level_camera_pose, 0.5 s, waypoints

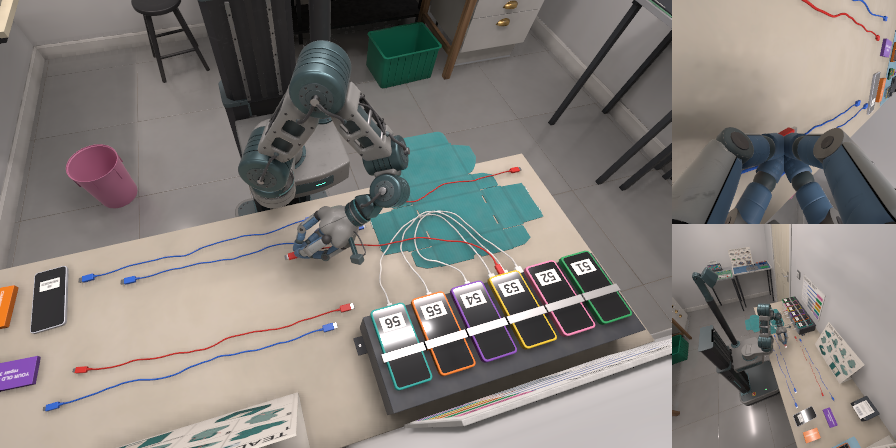R -64 777 380, -73 64 -21, -64 -54 55, 0, tips 0 -9 158, 9 0 158, 0 9 159, -9 0 159. Base. Camera 1668, 2 86 50, 100 -2 0
R484694345427564479436446555000t500500500i500500500m500500500r500500500 B500500500

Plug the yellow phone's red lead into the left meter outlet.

R503682338445564446418446519000t500530478i457500463m500456462r543500462
